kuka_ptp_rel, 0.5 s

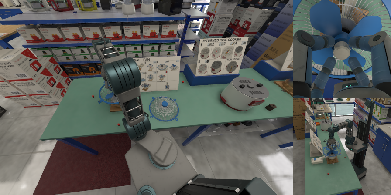R joints -28 26 3 98 -1 79 145, 546 90 1073, 0 0 -100, -79 -62 0, 44, tips 0 -32 157, 30 0 157, 0 31 157, -32 0 157. Torso joints 584. Base. Head -28 51. Camera 7 127 1550, 56 -30 -78, -47 -88 0

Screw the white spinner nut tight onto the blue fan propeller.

PTP_REL {A1 7.70, A2 -11.99, A3 -1.39, A4 1.79, A5 1.78, A6 -0.44, A7 -56.17}
GRIP(44.1)
SET_thumb({thumb_x 0.0, thumb_y 1.0, thumb_z 0.1})
